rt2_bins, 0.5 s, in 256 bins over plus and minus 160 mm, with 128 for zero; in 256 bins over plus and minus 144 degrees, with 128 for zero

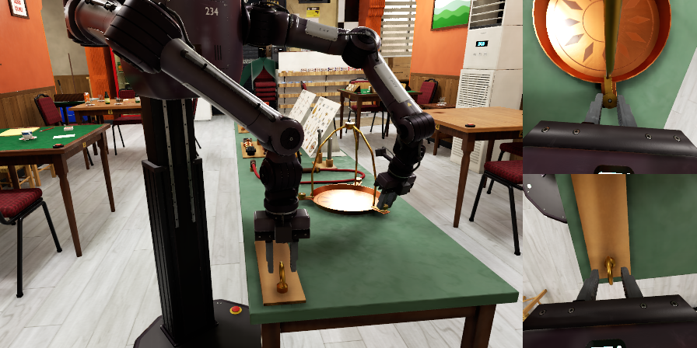R 446 -12 70, 0 0 -100, 57 82 0, 37. L 358 489 44, -36 10 -93, 24 97 1, 23. Base. Camera 955 -446 492, -76 58 -31, 61 79 -3

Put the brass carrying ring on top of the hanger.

0 128 128 128 128 128 128 255 127 127 128 128 128 74 255 128 128 128
